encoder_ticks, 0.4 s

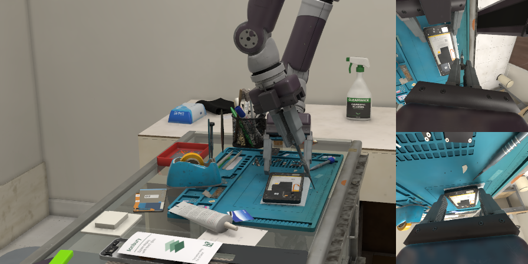R joints -20 43 58 60 76 37 -148, 402 75 28, -8 59 -80, -99 -14 0, 74. L joints -5 37 27 92 7 44 77, 372 144 117, -36 -5 -93, -91 22 34, 14. Torso joints 923. Base. Camera 121 1414 486, 33 -91 -26, -94 -33 -3
1819,2532,2705,2732,2910,2471,369,74,1993,2466,2361,3100,2126,2552,2924,14,923,0,0,2048

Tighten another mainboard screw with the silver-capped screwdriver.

1819,2531,2705,2732,2910,2470,369,68,1995,2470,2364,3099,2127,2547,2922,0,923,0,0,2048
